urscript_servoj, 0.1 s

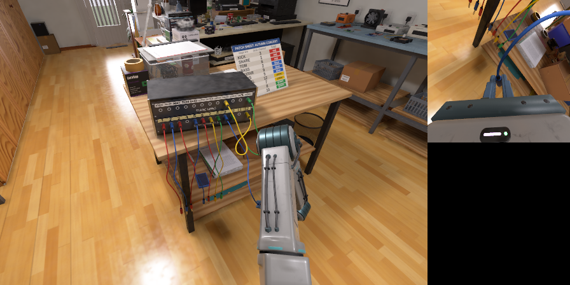R joints 16 68 -25 112 116 65 -32, 535 -183 479, 63 35 -69, 77 -34 54, 13. Torso joints 293. Base. Head -11 39. Camera 8 134 1316, 76 -15 -63, -19 -98 0
servoj([0.2848, 1.1867, -0.4305, 1.9502, 2.0276, 1.1347, -0.5558])
rq_move(226)
set_torso([0.293])
set_base([0.000, 0.000, 0.0000])
set_head([-0.1896, 0.6801])

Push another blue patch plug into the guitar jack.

servoj([0.2063, 1.0233, -0.5509, 2.0778, 1.9004, 1.1339, -0.7055])
rq_move(255)
set_base([0.000, 0.000, 0.0005])
